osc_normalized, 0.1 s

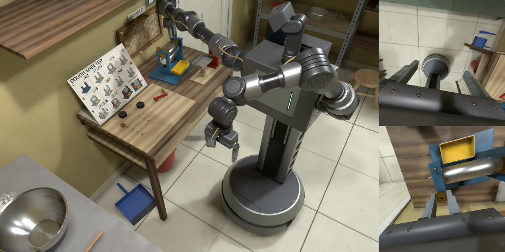R -115 -879 203, 0 0 -100, 97 25 0, 24. L 528 6 329, 0 0 -100, 0 -100 0, 110. Base. Camera 1096 407 1213, -49 -48 -73, -66 75 -5

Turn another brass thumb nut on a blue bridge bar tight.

[0.000, 0.000, 0.000, 0.000, 0.000, 0.000, 0.34, 0.000, 0.000, 0.000, 0.000, 0.000, 0.000, -1.00, 0.000, 0.000, 0.000]
